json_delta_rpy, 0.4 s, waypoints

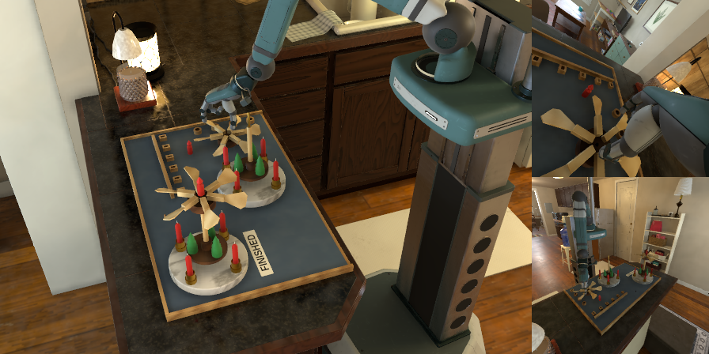R 492 -390 988, 5 -4 -100, 72 -69 7, 49, tips 15 3 125, 15 90 125, 6 44 75. Base. Camera 955 994 2008, -31 -70 -65, -91 41 -1

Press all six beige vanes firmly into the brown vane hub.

{"arm": {"position": {"x": 20.3, "y": -26.8, "z": 0.3}, "rotation": {"roll": -3.5, "pitch": -3.0, "yaw": 0.0}, "grip": 0.50, "thumb": {"thumb_x": 0.8, "thumb_y": 0.7, "thumb_z": -0.3}, "index": {"index_x": 0.0, "index_y": 0.2, "index_z": 0.0}, "middle": {"middle_x": 0.0, "middle_y": 0.1, "middle_z": -0.8}}}
